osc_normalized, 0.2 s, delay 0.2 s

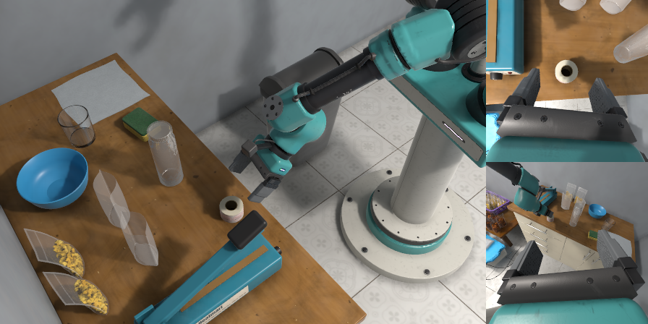R 470 -244 1184, 81 51 -29, 59 -73 34, 94. L 768 88 904, 72 1 -69, 1 -100 0, 84. Camera 1028 661 1761, -25 -57 -78, -89 45 -4

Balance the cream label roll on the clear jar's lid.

[0.000, 0.000, 0.000, 0.000, 0.000, 0.000, -1.00, 0.010, 0.001, -0.013, -0.002, 0.005, 0.003, -0.79]
